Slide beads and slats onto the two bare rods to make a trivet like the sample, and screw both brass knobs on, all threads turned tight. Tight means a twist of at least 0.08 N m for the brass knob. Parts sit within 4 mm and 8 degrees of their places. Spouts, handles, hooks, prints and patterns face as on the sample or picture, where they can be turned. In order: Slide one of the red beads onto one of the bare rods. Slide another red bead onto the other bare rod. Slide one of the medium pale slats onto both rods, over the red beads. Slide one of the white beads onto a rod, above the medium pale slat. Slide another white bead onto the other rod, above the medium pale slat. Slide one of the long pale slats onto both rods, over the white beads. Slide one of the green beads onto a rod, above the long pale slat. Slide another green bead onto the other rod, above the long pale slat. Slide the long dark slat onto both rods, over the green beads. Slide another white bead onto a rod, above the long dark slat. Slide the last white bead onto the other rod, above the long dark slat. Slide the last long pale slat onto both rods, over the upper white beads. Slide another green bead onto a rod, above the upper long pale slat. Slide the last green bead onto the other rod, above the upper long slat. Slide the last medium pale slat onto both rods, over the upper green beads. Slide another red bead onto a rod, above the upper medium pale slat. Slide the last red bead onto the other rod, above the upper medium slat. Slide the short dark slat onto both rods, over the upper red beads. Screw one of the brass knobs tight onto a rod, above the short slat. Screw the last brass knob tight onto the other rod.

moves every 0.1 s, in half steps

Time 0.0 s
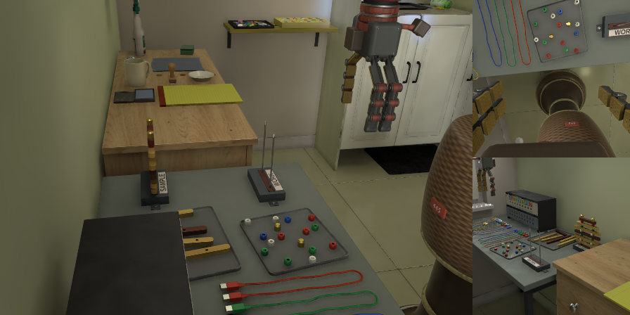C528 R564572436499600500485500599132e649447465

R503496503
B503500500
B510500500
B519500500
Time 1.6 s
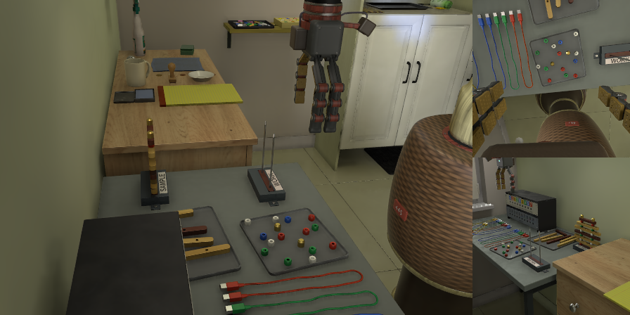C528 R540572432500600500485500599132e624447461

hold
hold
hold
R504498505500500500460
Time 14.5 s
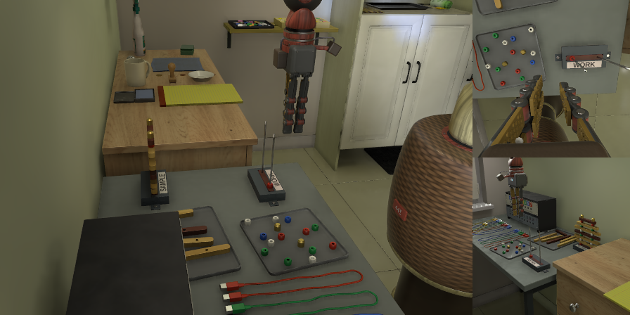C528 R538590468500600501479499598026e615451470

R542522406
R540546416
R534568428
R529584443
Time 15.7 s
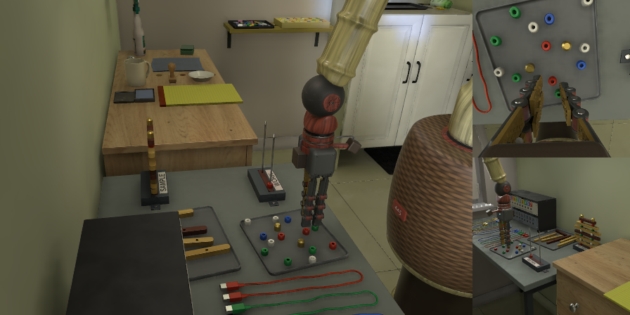C528 R548634444501600500479500598026e591471455

hold
hold
hold
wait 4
R501504504
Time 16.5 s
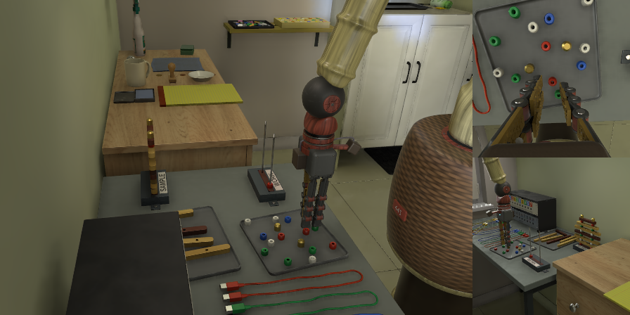C528 R548635444500600500479500598026e591471455

R502512506
R502522506
R501528504
R501526504
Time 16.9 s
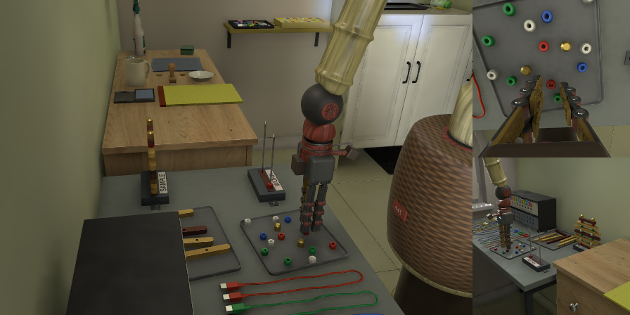C528 R548639445500600500479500598026e587475455

R503516503
R501504502
hold
R503498503
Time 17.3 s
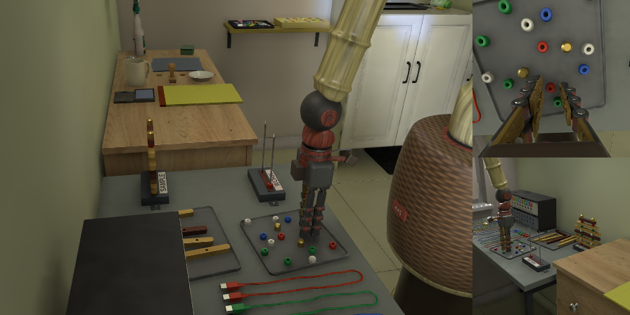C528 R548642445500600500479500598026e586476455

R503498503500500500474
hold
hold
hold
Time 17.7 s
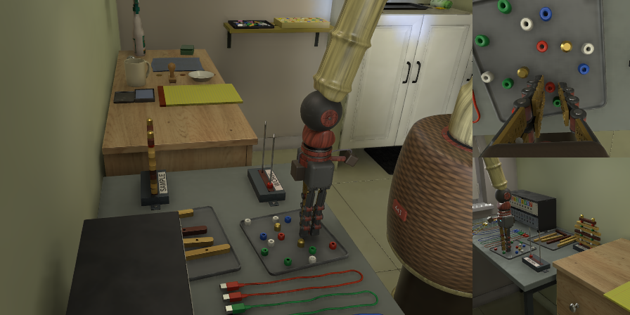C528 R548643445500600500479500598018e586477455

hold
hold
hold
hold
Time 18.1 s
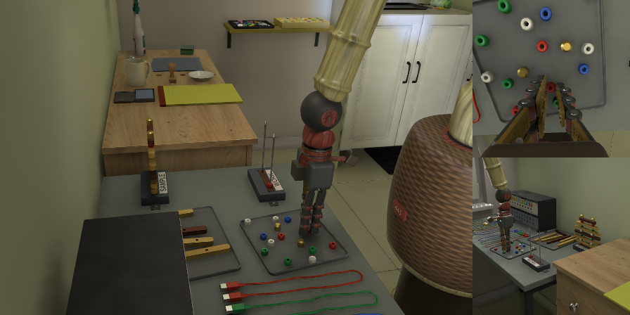C528 R548643445500600500479500598014e586477455

hold
hold
hold
hold
R501484502
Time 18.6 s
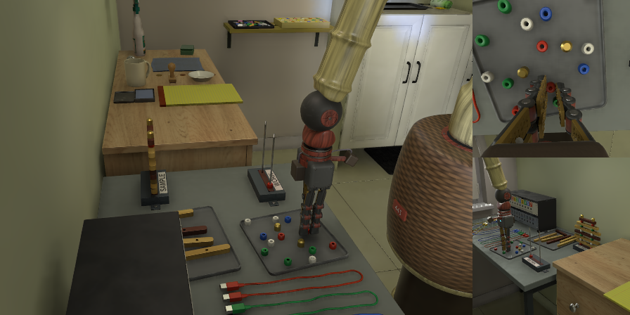C528 R548642445500600500479500598013e586477455

R501466502
R500436503
R499412506
R496394514
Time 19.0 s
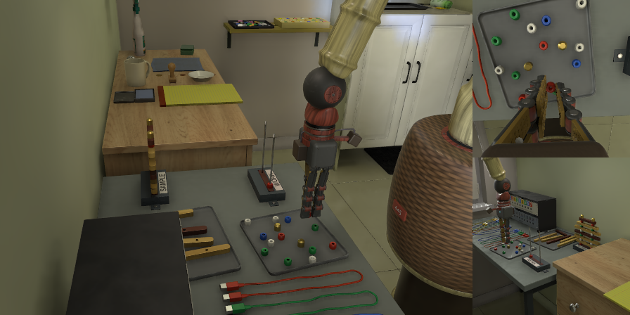C528 R548631446500600500479500598013e594468457

R493388523
R488388536
R482394548
R479404563
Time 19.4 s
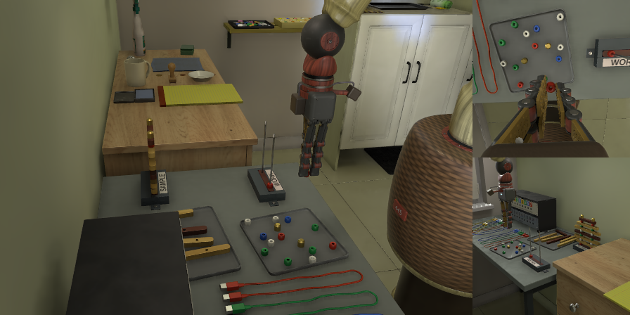C528 R545608452500600500479500598013e609456463

R474416576
R468432591
R464448602
R462464608
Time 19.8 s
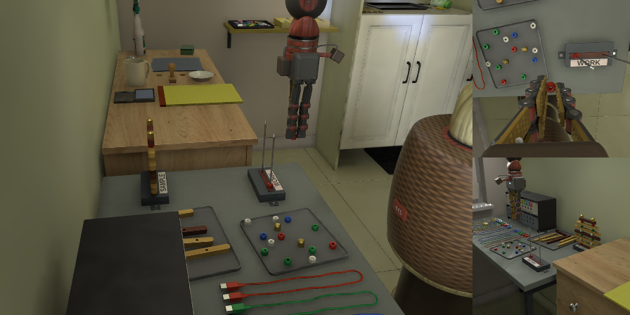C528 R538593473500600499479501598013e614452470

R460474610
R462480611
R463482610
R465488603501500502500
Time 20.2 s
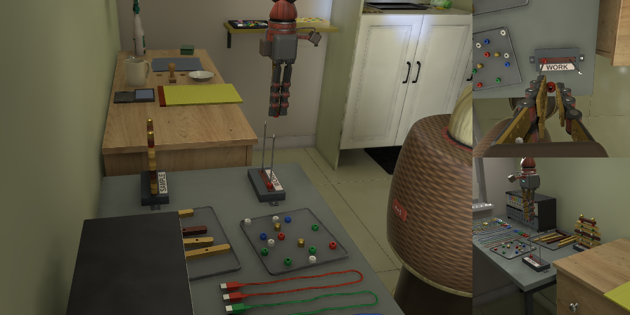C528 R529589495500600499479501598013e609453478

R469498592
R481512562
R491520530
R499514508
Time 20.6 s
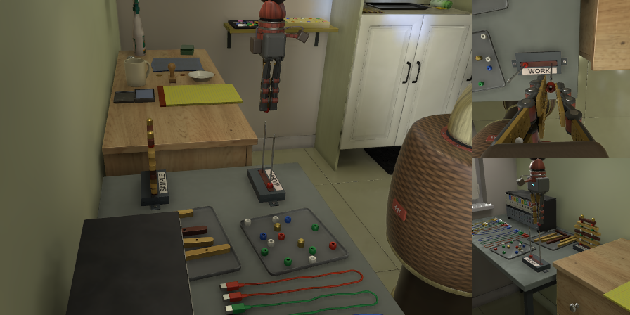C528 R525592506500600499479501598013e604456484

hold
hold
hold
hold
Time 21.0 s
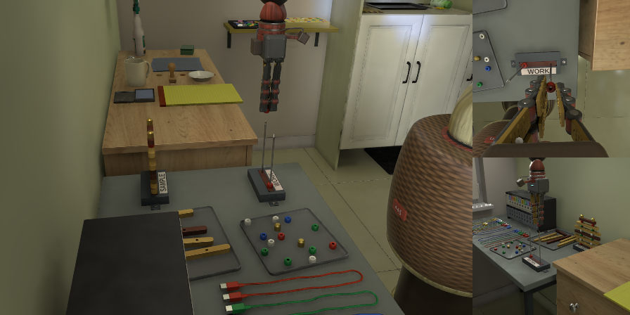C528 R525592506500600500479500598013e603456484

hold
R503498497
hold
R503496497
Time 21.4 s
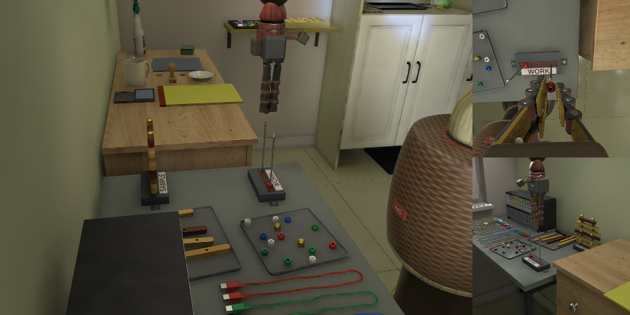C528 R525592506500600500479500598013e603457484

hold
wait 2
R502508499
R502518499
R502522499
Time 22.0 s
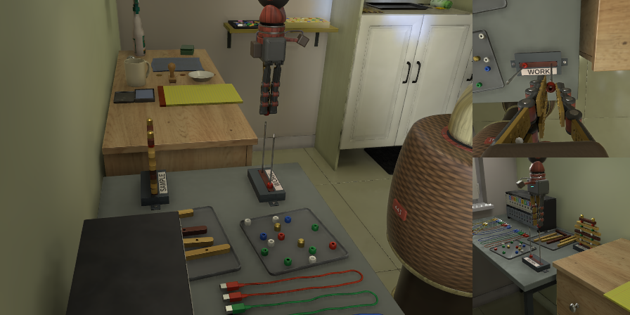C528 R525594506500600500479500598013e602457484

R502520499
R503518500
R504518499
R503528500
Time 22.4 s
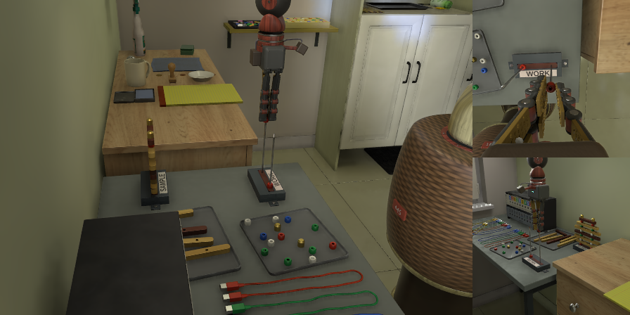C528 R525599506500600500479500598013e600459485

R502544499
R502566499
R502580499
R502588499
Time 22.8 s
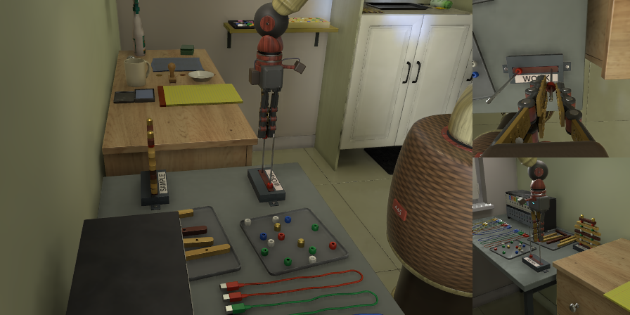C528 R525613506501600500479500598013e592466487

R504588499
R504578499
R504562499
R502540499
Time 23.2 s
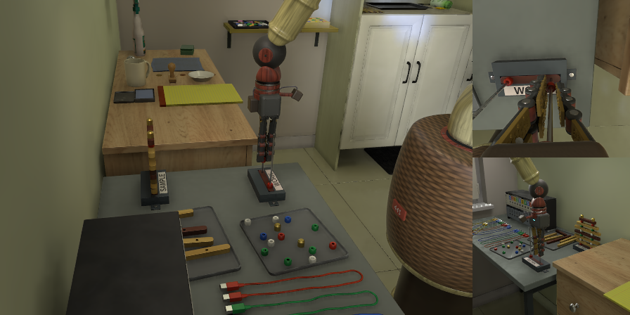C528 R525628506500600500479500598013e583475490

R502522499501500502513
R503506497
hold
R502496499
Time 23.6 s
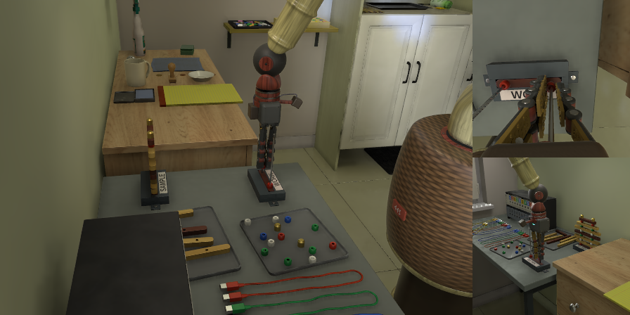C528 R525633506500600500479500598013e581477490

hold
hold
hold
hold
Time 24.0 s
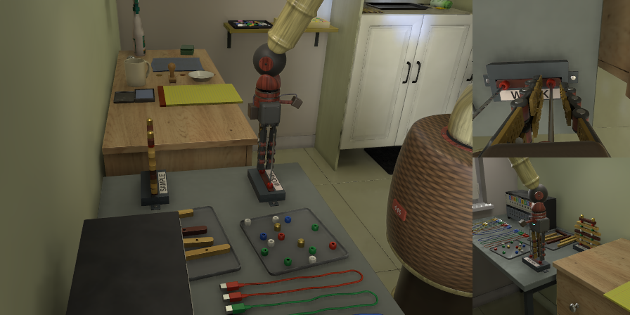C528 R525633506500600500479500598027e581477490

hold
hold
R502484499
R502468499
R502442499
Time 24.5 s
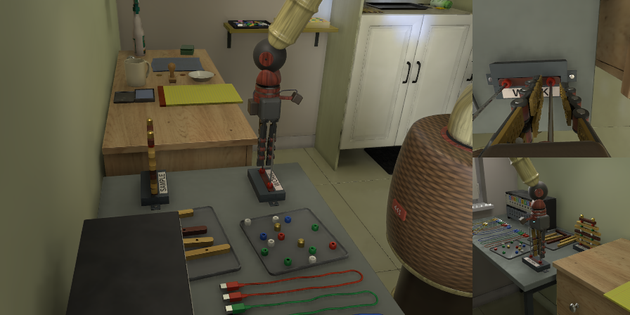C528 R525629506500600500479500598027e583475490

R504422499
R502402499
R502392499
R500388500
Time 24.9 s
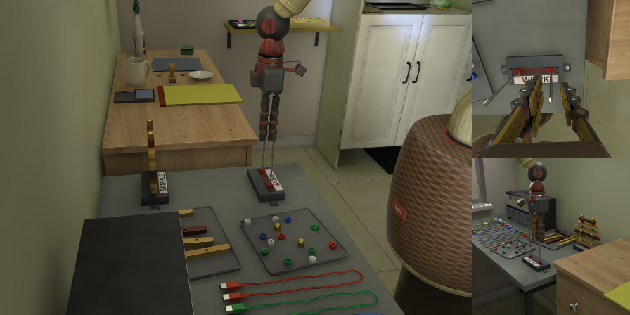C528 R525612506499600500479500598027e593465487

R496390495
R484408471
R466430445
R450464422499502498500
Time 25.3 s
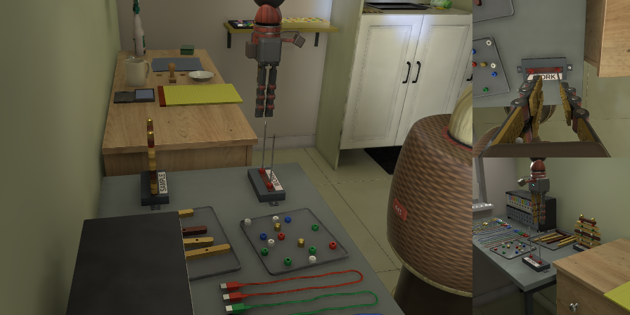C528 R520591498499600500479500598027e601457482

R441488411
R443504407500502500500
R443504407
R444506409498502501500
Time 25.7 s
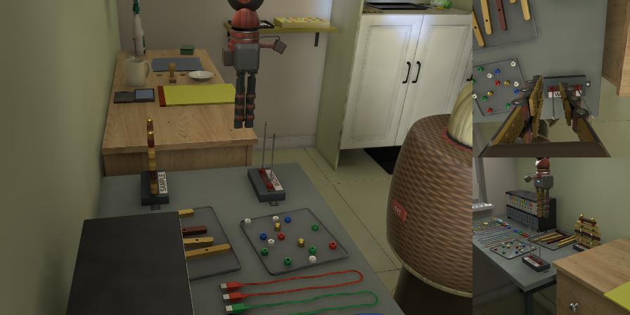C528 R507592479500600501480499598027e593461475

R442506410
R442510410498502501500
R442514410
R444522412498502501500
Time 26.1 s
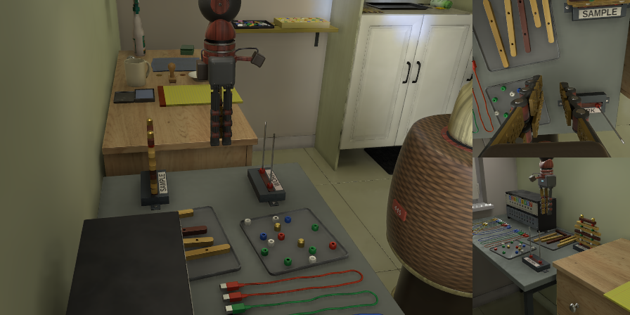C528 R495595459500600501482499598027e583467467

R445528413
R446536418498502501500
R450546422
R455560429
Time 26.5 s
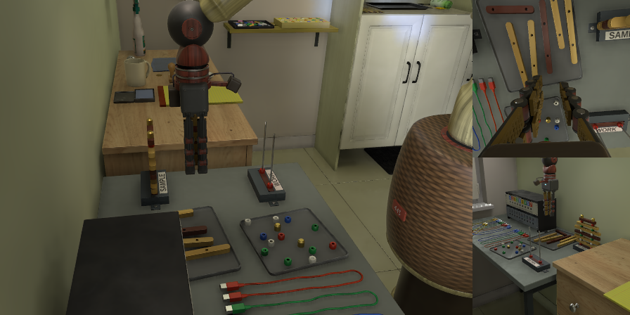C528 R483604442501600501483500599027e572477458

R458570436
R467584450500502503500
R475592463
R487592477497502503500
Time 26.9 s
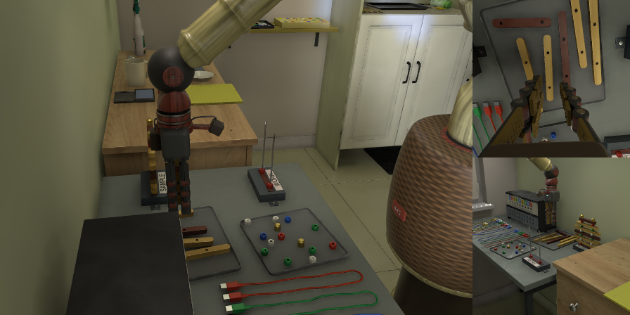C528 R477620432501600501484499599027e562492450

R492582491
R500562500
R501538502
R501514502
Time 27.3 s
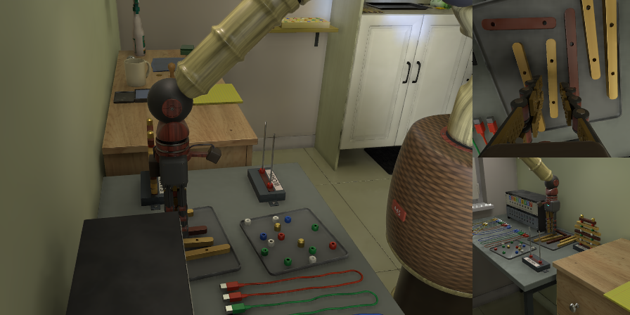C528 R476634430500600500484500599026e557500449

hold
hold
hold
R501498504
R502498506
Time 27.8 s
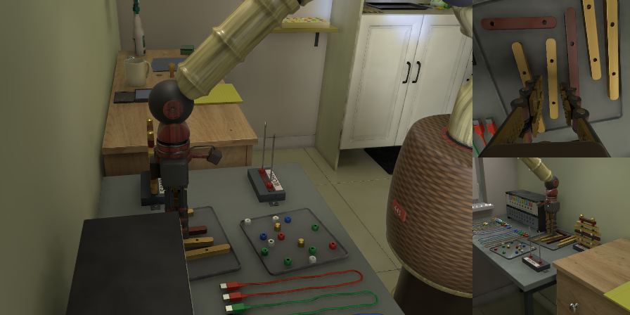C528 R476635430500600500484500599027e557501449

R501496507
hold
hold
hold
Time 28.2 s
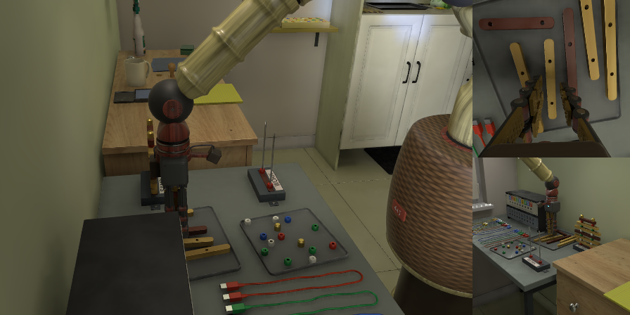C528 R475635431500600500484500599027e557501449

R504504502
R504512502
R504524502
R504530502
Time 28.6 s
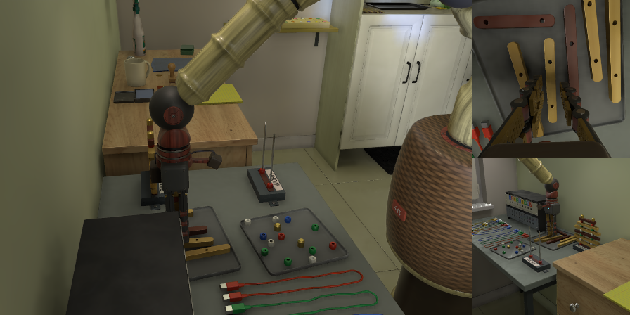C528 R476639431500600500484500599027e556503449

R504528502
R504518502
hold
hold
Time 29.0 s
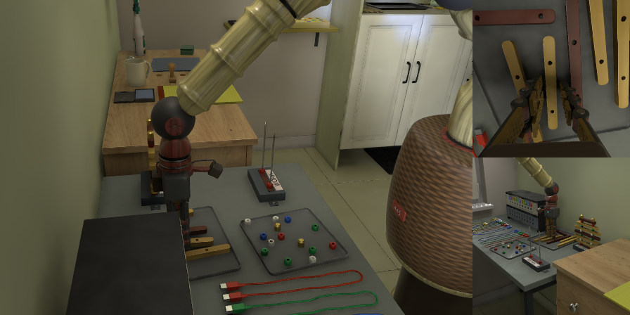C528 R476643431500600500484500599026e555506449

hold
R501496502500500500474
hold
hold
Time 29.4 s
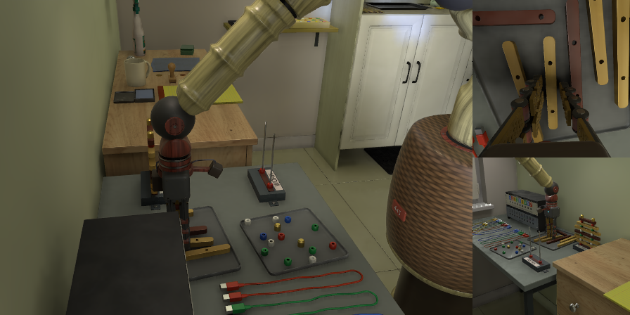C528 R476643430500600500484500599024e555506449

hold
hold
hold
hold
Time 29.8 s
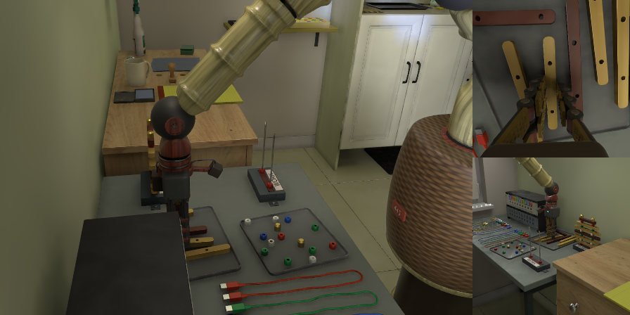C528 R476643431500600500484500599016e555506449

hold
hold
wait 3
R503496500
hold
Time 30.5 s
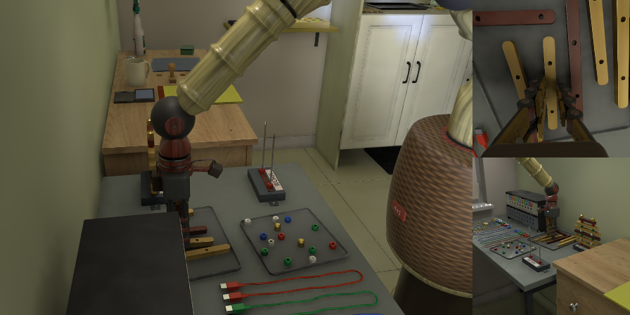C528 R476643430500600500484500599015e555506449

hold
hold
R501482502
R503466503
R504438505500504500500
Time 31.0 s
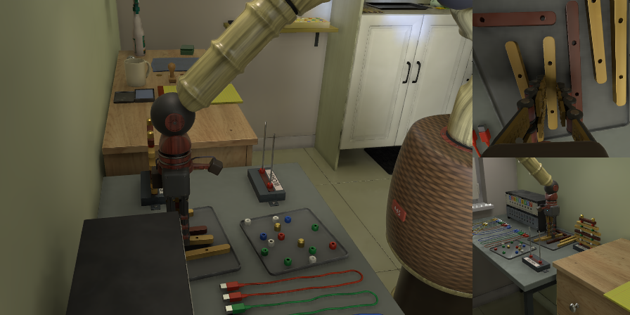C528 R476639430500600500484500599015e556503449

R509418511500510500500
R511408517500520500500
R517416525502530499500
R522426531500536497500
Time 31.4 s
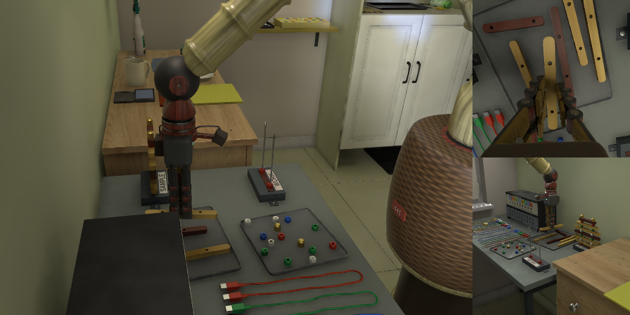C528 R478623433499600500498500600015e563491452

R526434535499540498500
R531440542500540500500
R535444546502538499500
R538448549502538499500
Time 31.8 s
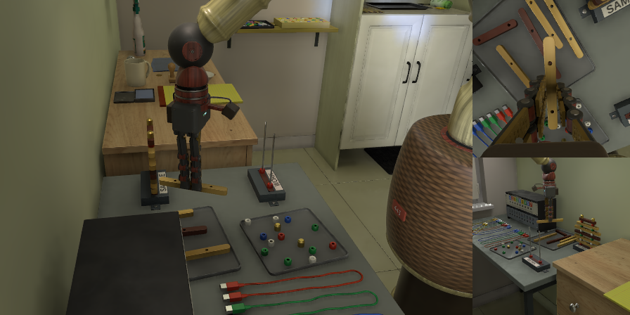C528 R485610442499600500527500596015e570480457

R540456552500538500500
R541462557499538498500
R542464558500538497500
R542470558502538499500
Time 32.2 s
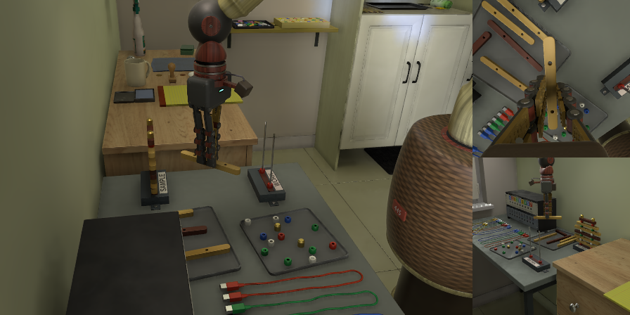C528 R493602453500600500553501585015e578472463

R545474559502538499500
R546476560500538500500
R545476561500538500500
R545478561502538499500
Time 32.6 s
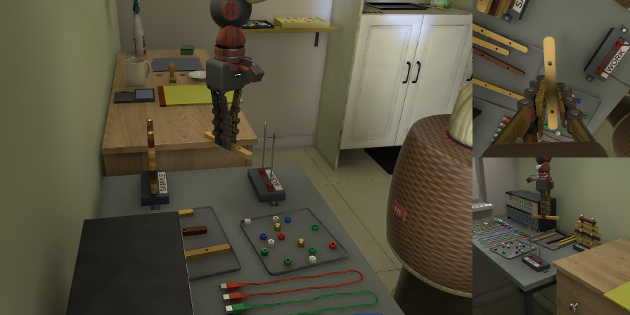C528 R501598464499600500572501569015e587465469

R545480561502538499500
R546480560502540499500
R546478560500538500500
R546478560500538500500
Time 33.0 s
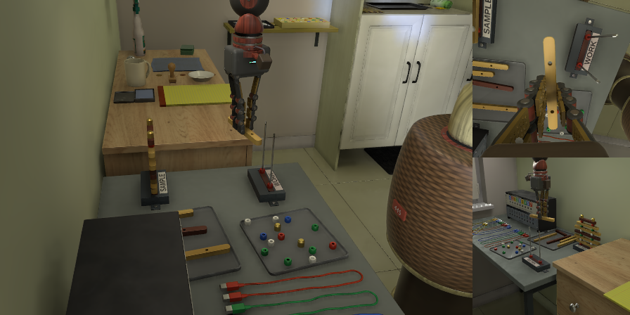C528 R511594479499600500590501543015e595460474

R548480562502536499500
R549484566500530497500
R549492566502520499500
R535506546502510499500
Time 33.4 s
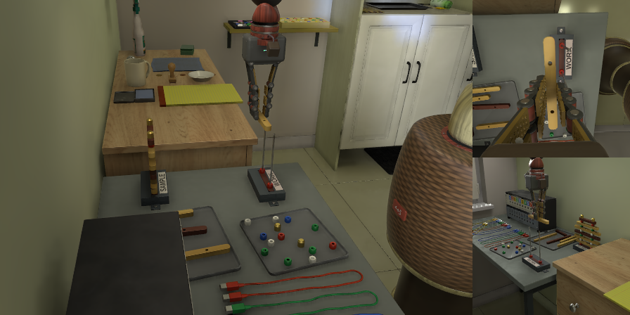C528 R520591491500600499597501523015e602456479

R518516519
R505514503
R502504499
hold
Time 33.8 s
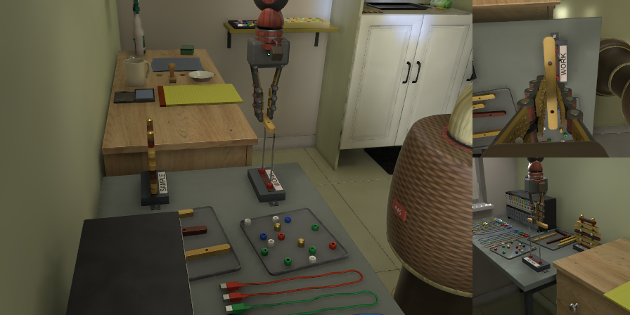C528 R523594495500600500598500521015e602457480

hold
hold
hold
hold
